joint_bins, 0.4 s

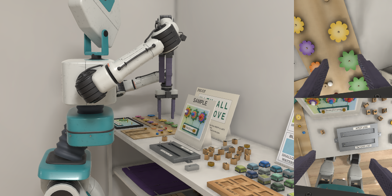R joints 122 6 -83 82 -59 103 -99, 371 31 304, 0 0 -100, 0 -100 0, 128. L joints 50 58 -32 81 66 -108 103, 480 475 44, 0 0 -100, 100 8 0, 69. Torso joints 298. Base. Camera 60 -1370 448, 16 98 -15, 99 -16 0

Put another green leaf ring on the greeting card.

128 128 128 128 128 128 128 255 134 117 123 118 119 130 130 138 128 128 128 128
